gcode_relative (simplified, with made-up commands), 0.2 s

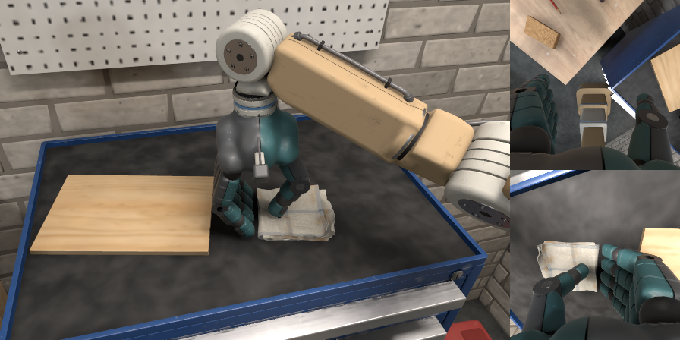R 465 -459 990, -7 -5 -100, 85 53 -8, 23, tips 0 -26 180, 43 23 184, 14 23 184, -14 23 184, -43 23 184. L 653 -23 1134, 0 0 -100, 0 -100 0, 156, tips 0 97 180, 43 -93 183, 14 -93 183, -14 -93 183, -43 -93 183. Camera 230 3 1456, 38 -70 -61, -87 -50 4

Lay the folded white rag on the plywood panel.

T1 G91 G1 X0.0 Y0.0 Z0.0 A-0.1 B-0.1 C-0.6 S23.6
